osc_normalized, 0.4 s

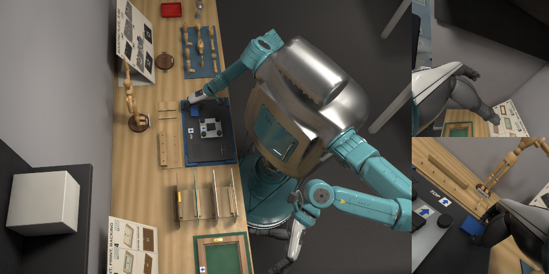R 199 -424 42, 12 1 -99, 84 -53 9, 20, tips 15 22 124, 15 70 125, 7 45 63. L 510 310 608, 79 -37 -49, -37 -92 11, 96, tips 15 12 123, 21 -106 124, 4 -106 125. Base. Camera 729 329 1591, -28 -34 -90, -81 59 3

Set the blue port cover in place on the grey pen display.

[0.000, -0.002, -0.028, 0.119, 0.067, 0.002, 0.90, 0.000, 0.000, 0.000, 0.000, 0.000, 0.000, 0.000, 0.000, 0.000, 0.000, 0.000, 0.000, 0.000, 0.000, 0.000, -1.00, 0.000, 0.000, 0.000, 0.000, 0.000, 0.000, 0.000, 0.000, 0.000, 0.000, 0.000, 0.000]
